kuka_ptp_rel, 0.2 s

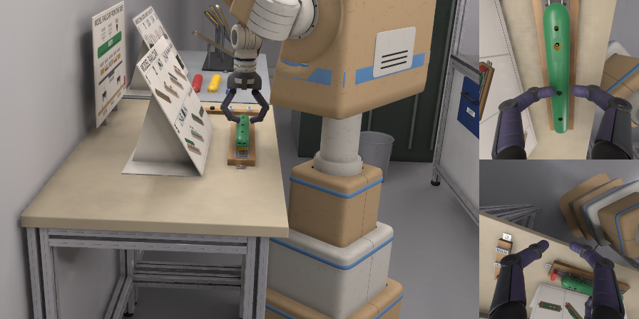R joints 110 17 -106 132 -71 7 53, 267 -151 110, 0 0 -100, -87 50 0, 33, tips 0 -25 146, 0 25 146. L joints 113 -4 -122 119 -51 4 -112, 265 78 61, 0 0 -100, -77 -64 0, 24, tips 0 27 130, 0 -14 130. Torso joints 530. Base. Camera -785 1328 548, 61 -72 -34, -75 -66 4

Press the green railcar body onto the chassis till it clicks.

R: GRIP(32.9)
L: GRIP(21.0)
L: SET_index({index_x 0.0, index_y 1.9, index_z 0.0})
